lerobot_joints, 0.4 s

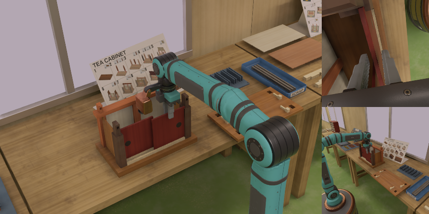R joints -9 -4 101 0 83 -90, 614 86 988, 0 0 -100, -99 -16 0, 22. Base. Camera -668 596 2042, 75 -28 -59, -38 -92 -5
{"j1.pos": -8.8, "j2.pos": -3.7, "j3.pos": 100.7, "j4.pos": -0.1, "j5.pos": 82.6, "j6.pos": -90.1, "grip.pos": 20, "forward.pos": 0.0, "left.pos": 0.0, "turn_left.pos": 0.0}

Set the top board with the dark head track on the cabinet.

{"j1.pos": -7.0, "j2.pos": -9.7, "j3.pos": 102.4, "j4.pos": -0.4, "j5.pos": 75.0, "j6.pos": -92.4, "grip.pos": 46, "forward.pos": -0.1, "left.pos": 0.1, "turn_left.pos": 0.0}
